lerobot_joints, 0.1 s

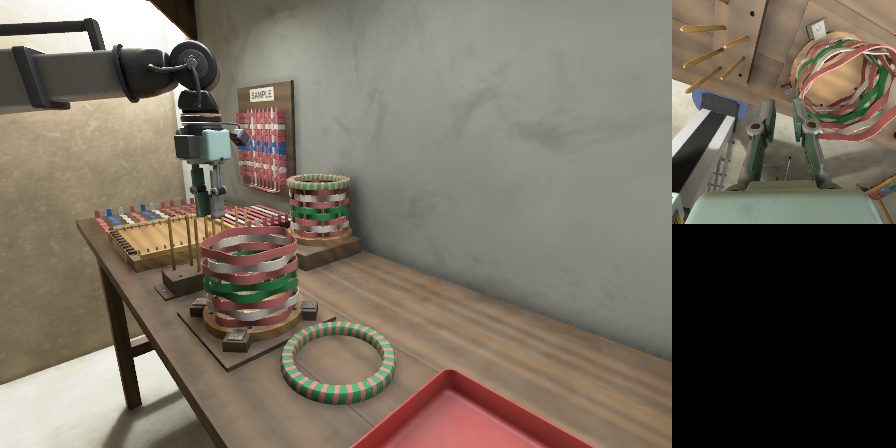R joints 29 96 86 86 0 -96 -53, 599 -304 182, 0 0 -100, 40 -91 0, 20. Torso joints 649. Base. Camera 364 -893 327, 65 71 -28, 74 -67 0
{"j1.pos": 28.9, "j2.pos": 96.4, "j3.pos": 86.0, "j4.pos": 86.0, "j5.pos": -0.3, "j6.pos": -96.4, "j7.pos": -52.7, "grip.pos": 21, "t1.pos": 649.2, "forward.pos": 0.0, "left.pos": 0.0, "turn_left.pos": 0.0}

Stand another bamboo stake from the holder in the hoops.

{"j1.pos": 25.1, "j2.pos": 96.4, "j3.pos": 84.7, "j4.pos": 84.7, "j5.pos": 0.3, "j6.pos": -96.4, "j7.pos": -36.9, "grip.pos": 21, "t1.pos": 649.3, "forward.pos": -0.1, "left.pos": 0.0, "turn_left.pos": 0.0}
